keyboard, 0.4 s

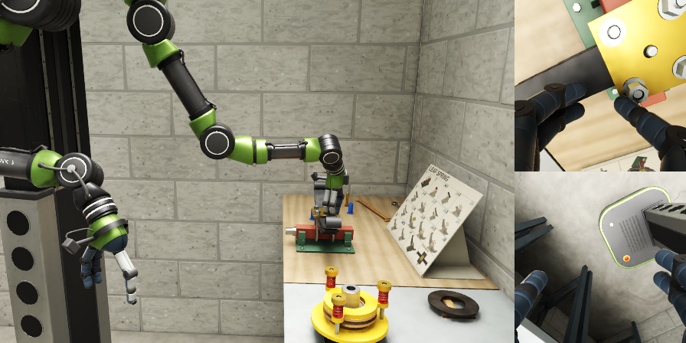R -291 418 755, -1 100 1, -83 -1 56, 103, tips 0 -61 145, 12 59 147, -12 59 147. L 261 448 1321, 0 100 0, 54 0 84, 27, tips 0 22 145, 12 -22 147, -12 -22 147. Base. Camera 1435, 0 23 97, 100 -1 0

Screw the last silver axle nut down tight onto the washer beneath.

L> a10 r1 w15 x1 thumb 0 1 -1
